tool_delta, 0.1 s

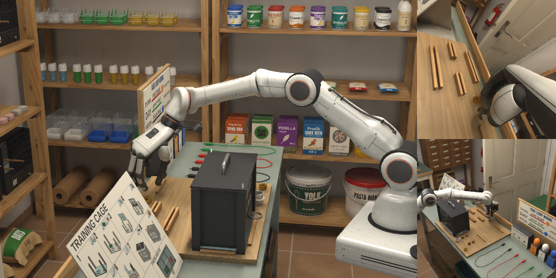R -193 799 1895, -5 100 8, -84 0 -54, 33, tips 22 39 176, 34 94 178, 9 94 178, -14 58 94, -31 56 84. Base. Camera 889, 0 32 95, 100 1 0

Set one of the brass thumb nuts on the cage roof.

R501500518500498500501t500500500i500500500m500500500r500500500l501500499
